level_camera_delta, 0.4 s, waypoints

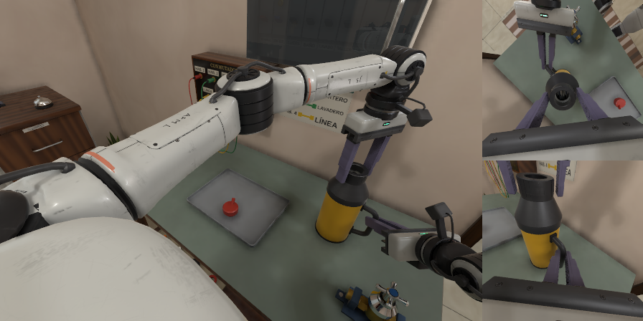R 357 486 369, -4 57 82, 100 1 5, 13. L 288 363 425, -1 100 0, -94 -1 -34, 71. Base. Head 48 37. Camera 599, 0 60 80, 100 0 0

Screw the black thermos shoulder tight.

R500500500500500499487 L500499500501441500460 B500500500
